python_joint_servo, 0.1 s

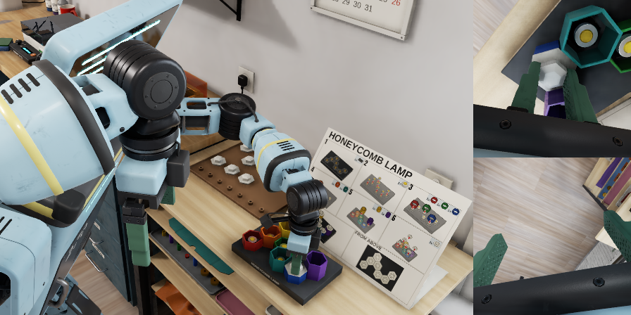R joints 11 139 53 98 -36 105 -134, 349 -254 500, 0 0 -100, 0 100 0, 110. L joints 112 25 -99 80 90 -80 48, 567 130 70, 1 0 -100, 13 99 0, 27. Torso joints 432. Base. Camera 509 -712 927, -10 83 -55, 99 15 4
right.servo_j([0.186, 2.433, 0.928, 1.710, -0.622, 1.836, -2.341])
right.gripper.move(0.110)
left.servo_j([1.957, 0.430, -1.734, 1.399, 1.571, -1.388, 0.838])
left.gripper.move(0.027)
torso.move(0.432)
base.move(0.000, 0.000, 0.000)

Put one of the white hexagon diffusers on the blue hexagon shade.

left.servo_j([1.954, 0.429, -1.735, 1.398, 1.569, -1.385, 0.838])
left.gripper.move(0.037)
